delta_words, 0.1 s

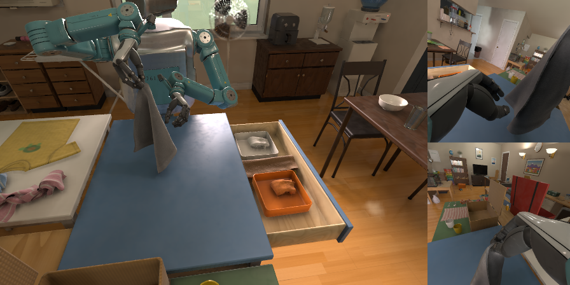R -224 298 653, 46 82 -33, -58 0 -81, 0, tips 13 39 124, 21 48 125, 4 48 126. L -164 497 744, -42 48 -77, -86 6 50, 23, tips 15 -28 124, 21 -66 125, 4 -66 125. Base. Camera 785, 0 63 78, 100 -1 0

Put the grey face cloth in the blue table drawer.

R right 0 tipaway 0t507539478i496475486m502486491 L left 11 down 3 near 2 tipnear 2 ccw 7 tipleft 3t500500500i500500500m500499500 B500500500
